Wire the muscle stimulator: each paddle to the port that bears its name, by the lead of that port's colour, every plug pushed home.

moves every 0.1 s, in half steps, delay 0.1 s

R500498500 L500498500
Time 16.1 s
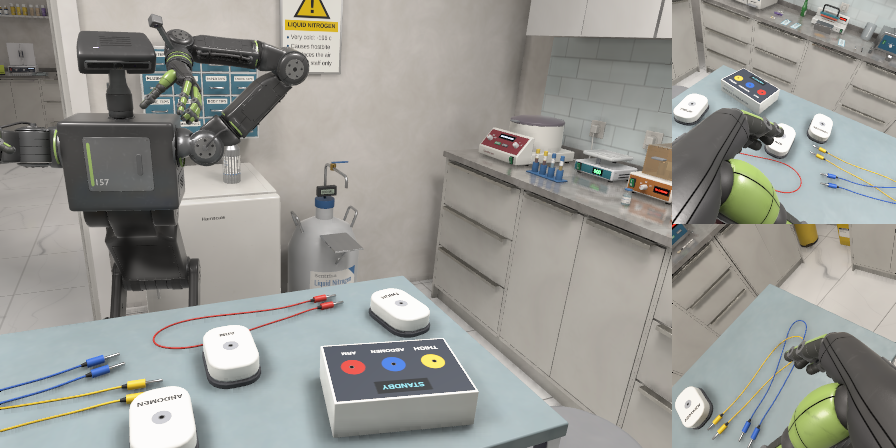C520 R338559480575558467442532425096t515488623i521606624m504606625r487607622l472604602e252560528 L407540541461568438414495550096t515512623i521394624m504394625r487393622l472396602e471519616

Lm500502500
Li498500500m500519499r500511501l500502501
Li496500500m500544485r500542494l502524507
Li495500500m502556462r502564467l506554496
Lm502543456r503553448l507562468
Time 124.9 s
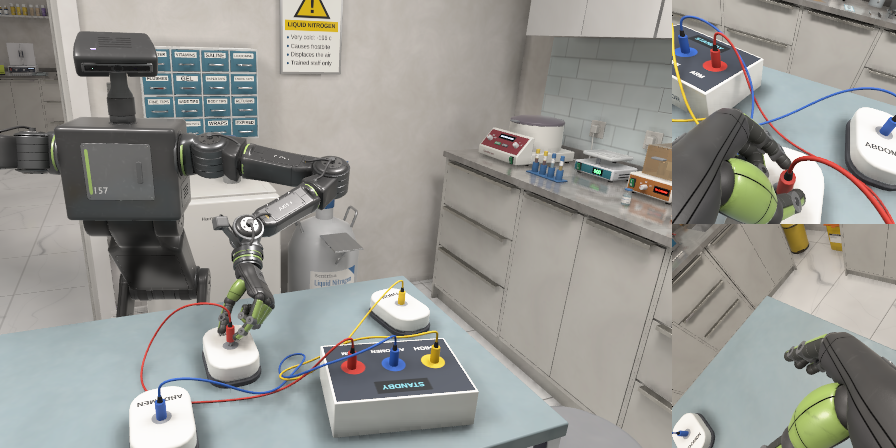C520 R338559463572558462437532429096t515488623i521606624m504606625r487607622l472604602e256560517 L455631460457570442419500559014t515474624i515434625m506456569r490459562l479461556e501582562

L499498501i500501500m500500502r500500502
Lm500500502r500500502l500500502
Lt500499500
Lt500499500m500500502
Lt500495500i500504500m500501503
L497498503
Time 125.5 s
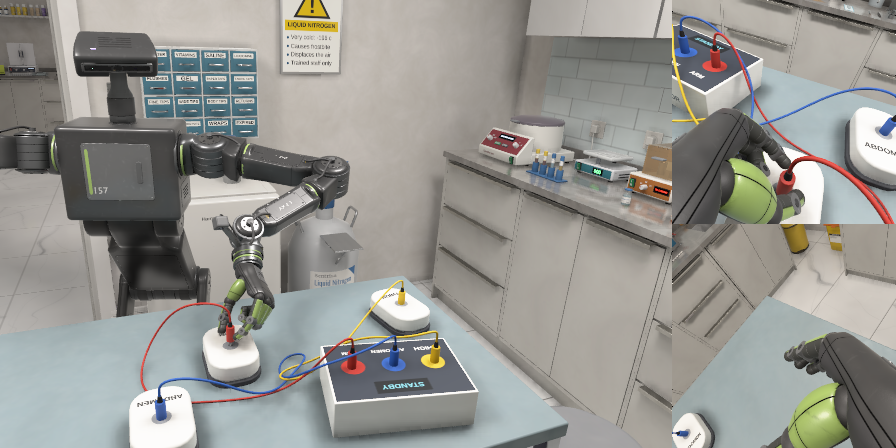C520 R338559463572558462437532429096t515488623i521606624m504606625r487607622l472604602e256560517 L455631460457570442419500559013t515473624i515434625m507455572r490459566l479461560e501582562

Li500504500
Lt500496500i500504500
Lt500501500i500504500
L499500501t500501500i500504500
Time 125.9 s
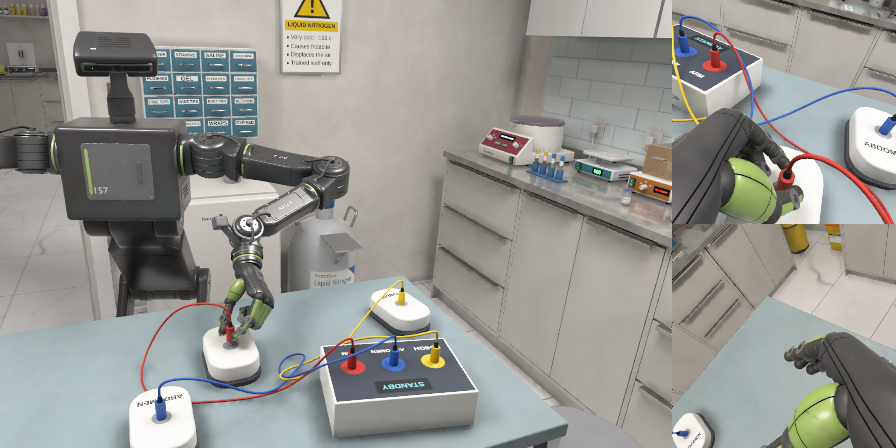C520 R338559463572558462437532429096t515488623i521606624m504606625r487607622l472604602e256560517 L455631460457570442419500559006t515469624i515439625m507456575r490459566l479461560e501582562

L500504503i501504500
L500508503i501505500
L499512504t500498500i500501500
L500514506t501482495i502515494m500500498r500500499l500500498
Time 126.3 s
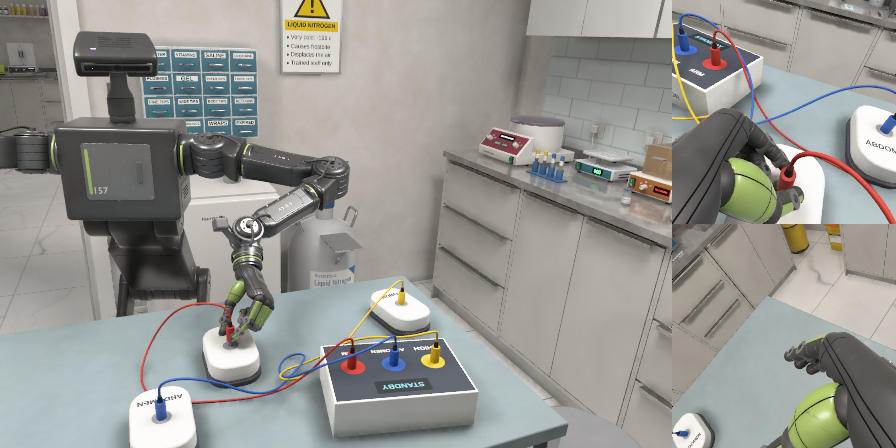C520 R338559463572558462437532429096t515488623i521606624m504606625r487607622l472604602e256560517 L455632460457570442419500559005t515470625i516443626m507456575r490459566l479461560e501582561

L500514506t503473490i505524488m500500497r500500497l501500497
L497512506t502472489i505526487
L497512506t503469485i506530483m500500497r500500497l501499497
L497514503t503466482i507534479m500500497r500500497
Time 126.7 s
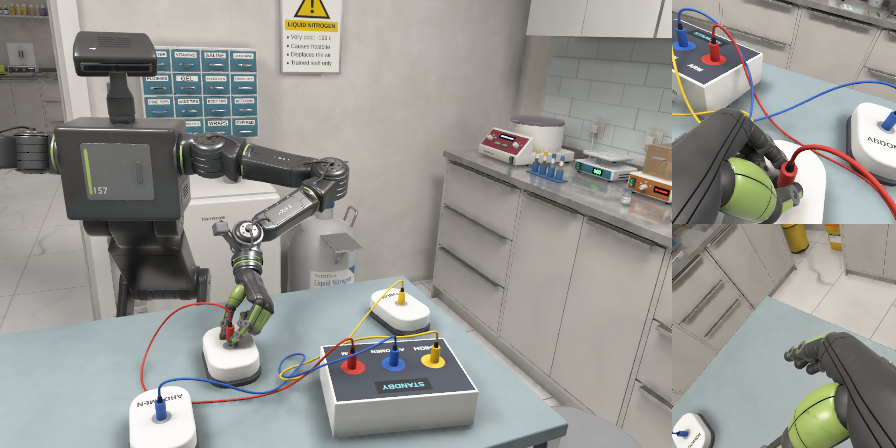C520 R338559463572558462437532429096t515488623i521606624m504606625r487607622l472604602e256560517 L454634460457569442420500559000t516466624i516444625m507456572r490459563l479461557e501583561

L503514503t503464480i508537475m500500497l500500498
L510514507t503464478i508537472m500500497r500500497l500500498
L514510511t504463474i508536471m500500497l500500498
L514514511m500500497r500499497l500499498
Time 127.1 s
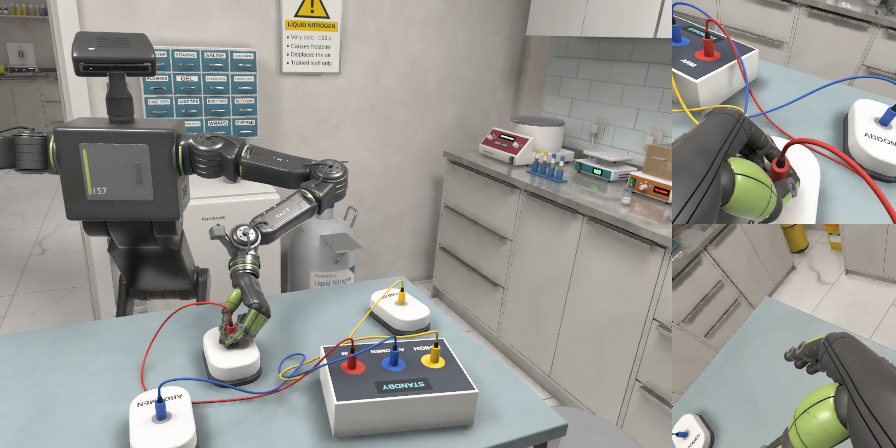C520 R338560463572558462437532429096t515488623i521606624m504606625r487607622l472604602e256560518 L453635459457569442420500560000t518458621i518451622m507456569r490459560l479460555e500584560

L513516510t505462474i509537471m500500497r500499497l500499498
L511516509i509538470m500500497l500499498
L511508506m500500497r500499498
L511496506t501465476m500499498l500499499
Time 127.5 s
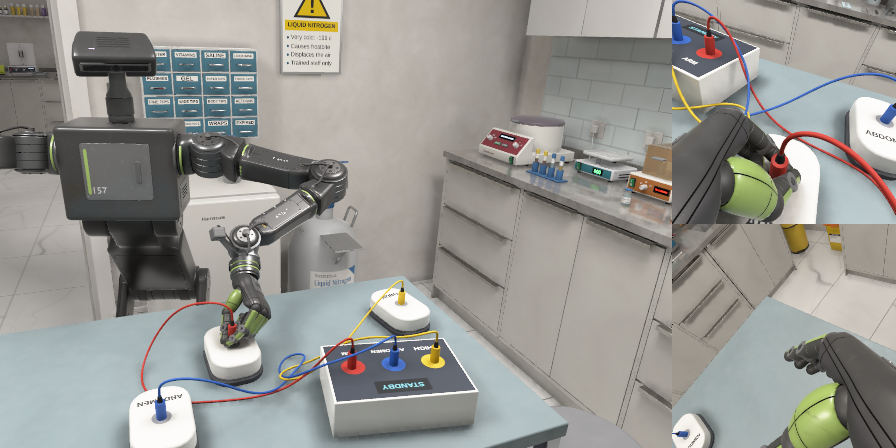C520 R337559463572558462437532429096t515488623i521606624m504606625r487607622l472604602e256560518 L453636460457569442420500560000t522454619i517449623m507456565r490459557l478459552e500584560

L511488503r499499499
L511482503i510540468m500499499r499499499
L508480503
Li510541468
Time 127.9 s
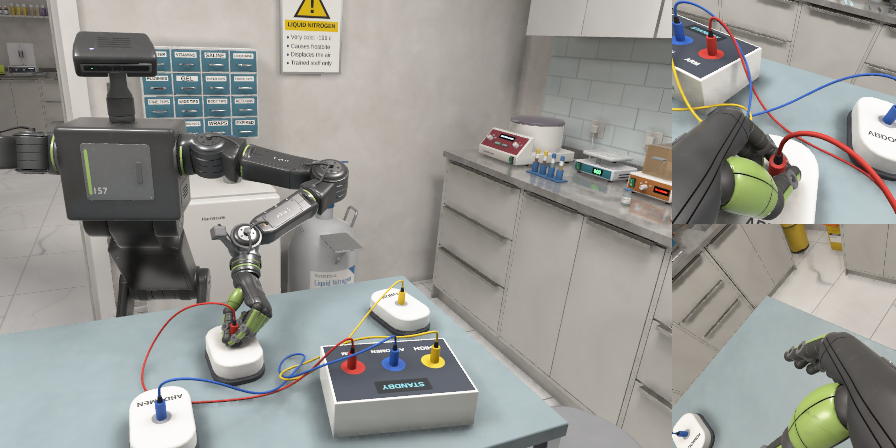C520 R338560463572558462437532429096t515488623i521606624m504606625r487607622l472604602e256560517 L454635460457570443420499560000t523452619i517449623m507455563r490457556l478458551e500583561

hold
hold
L503496503t500474483i508534478e500492497
L501498501t499490496i502513495
